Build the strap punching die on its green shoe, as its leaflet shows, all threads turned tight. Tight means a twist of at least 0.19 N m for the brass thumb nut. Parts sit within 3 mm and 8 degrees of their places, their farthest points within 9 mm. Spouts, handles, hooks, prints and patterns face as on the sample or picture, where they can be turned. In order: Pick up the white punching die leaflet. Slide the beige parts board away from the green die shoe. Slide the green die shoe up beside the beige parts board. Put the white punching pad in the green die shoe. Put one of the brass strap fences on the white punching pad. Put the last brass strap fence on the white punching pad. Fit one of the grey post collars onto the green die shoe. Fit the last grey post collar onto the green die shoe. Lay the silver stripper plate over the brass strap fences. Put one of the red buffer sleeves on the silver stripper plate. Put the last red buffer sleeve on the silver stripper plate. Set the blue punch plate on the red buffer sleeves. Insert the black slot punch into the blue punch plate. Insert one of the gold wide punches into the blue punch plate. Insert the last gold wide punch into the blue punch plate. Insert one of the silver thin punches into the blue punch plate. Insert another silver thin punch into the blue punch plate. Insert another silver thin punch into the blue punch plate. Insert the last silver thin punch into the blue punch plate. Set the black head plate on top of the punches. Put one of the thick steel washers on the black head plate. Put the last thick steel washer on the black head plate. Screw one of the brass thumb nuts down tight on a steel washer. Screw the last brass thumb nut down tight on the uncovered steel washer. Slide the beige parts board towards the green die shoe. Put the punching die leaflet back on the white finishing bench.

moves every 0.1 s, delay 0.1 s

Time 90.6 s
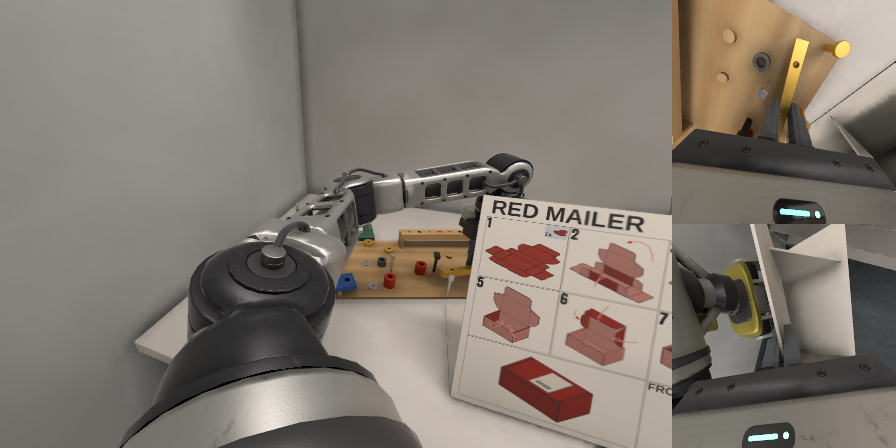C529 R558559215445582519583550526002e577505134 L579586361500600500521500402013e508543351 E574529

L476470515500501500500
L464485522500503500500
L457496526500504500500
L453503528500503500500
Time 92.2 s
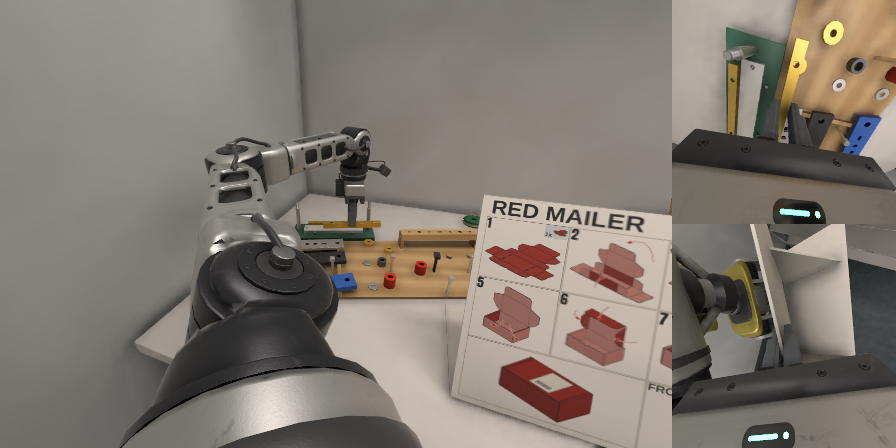C529 R558559215445582519583550526002e577505134 L509582402500600500504500400013e460531348 E574529

L478511513
L490507506
hold
hold
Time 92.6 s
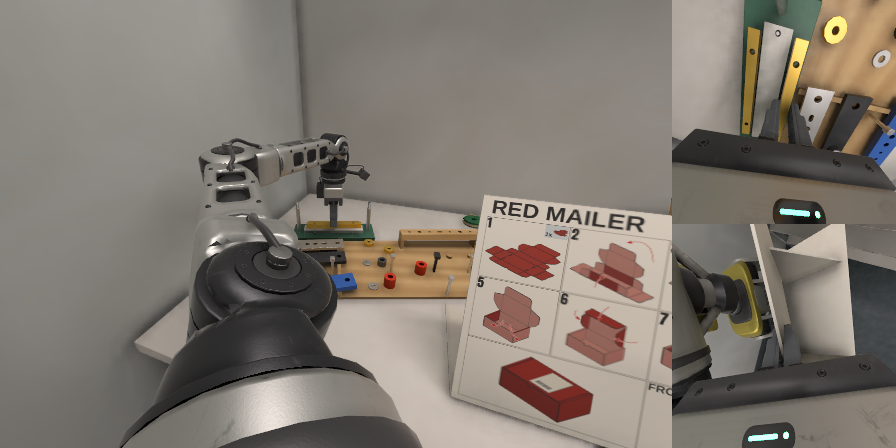C529 R558559215445582519583550526002e577504134 L499587408500600500502500400013e459531348 E574529

hold
L499504500
L499508499500501500500
L499509499
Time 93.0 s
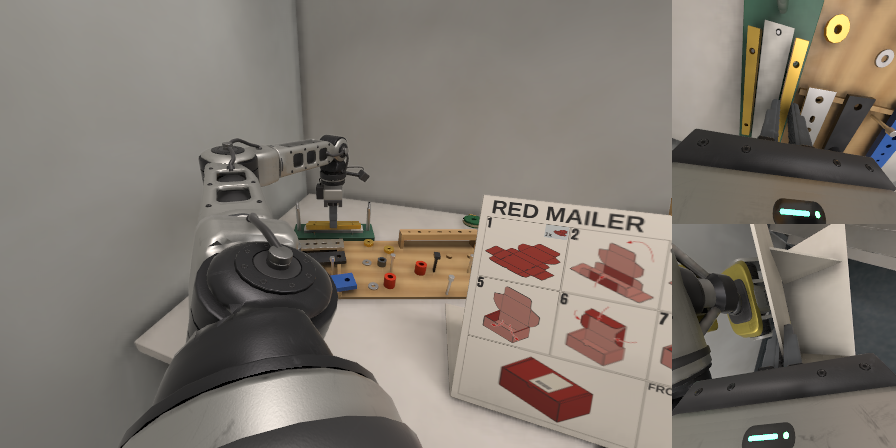C529 R558559215445582519583550526002e577505134 L498588408500600500502500400013e459531348 E574529

L500507500
L500506500
L501506500
L500507500
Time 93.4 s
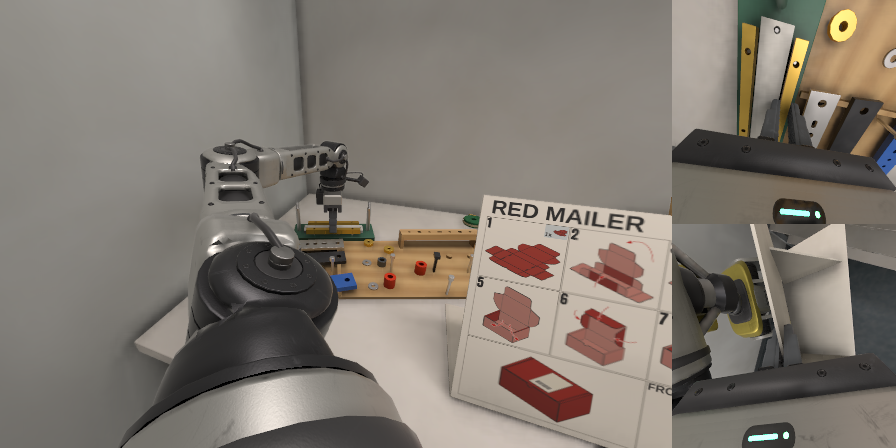C529 R558559215445582519583550526002e577504134 L498592408500600500501500400013e459531348 E574529

L500506500
L500505500
hold
L500502500
L500500500
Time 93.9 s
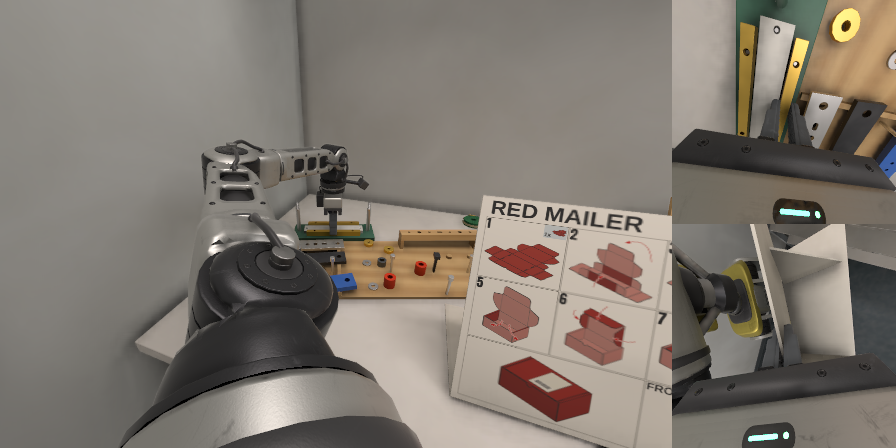C529 R558559215445582519583550526002e577505134 L499593408500600501501501400013e459531348 E574529

L500499500
hold
hold
L500500500500500500512
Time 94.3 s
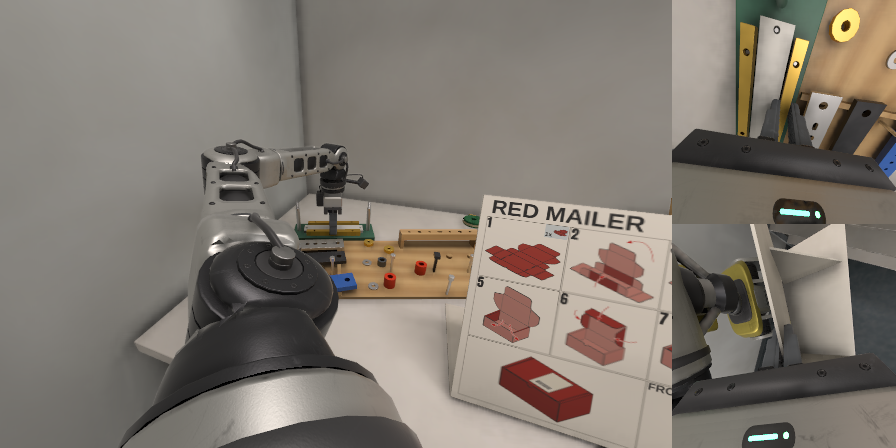C529 R558559215445582519583550526002e577505134 L499593408500600500501500400013e459531348 E574529

hold
hold
hold
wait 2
L500487499
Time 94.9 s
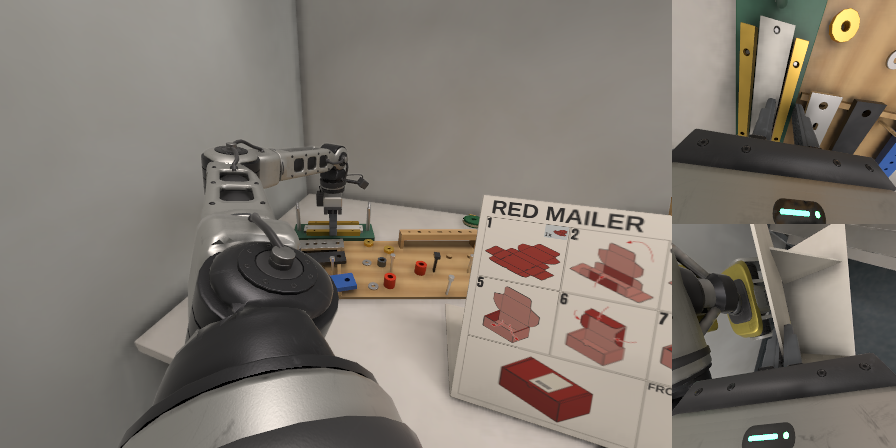C529 R558559215445582519583550526002e577505134 L499593408500600500501500400025e459531348 E574529

L502475497
L509473488500500497500
L519479478500500494514
L527489469500500491500
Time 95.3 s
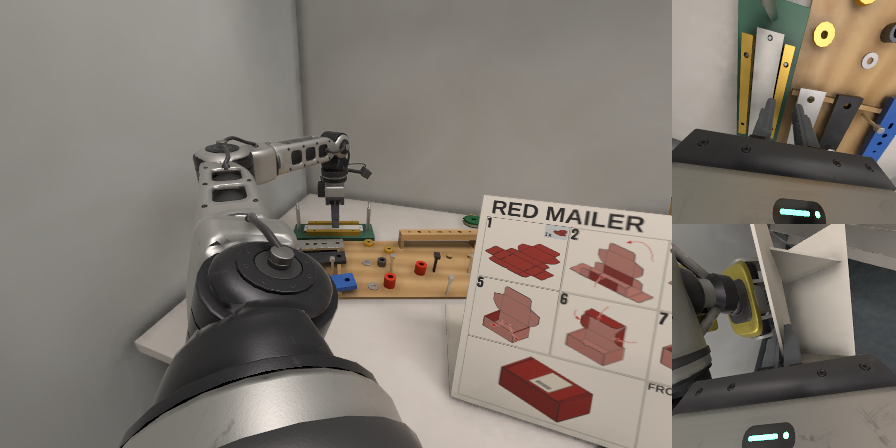C529 R558559215445582519583550526002e577505134 L501584404503600500501500400025e457530347 E574529

L532499464499500488500e482499490
L533506461499501487500e482502490
L533508462500501487500
L533509463499500486500
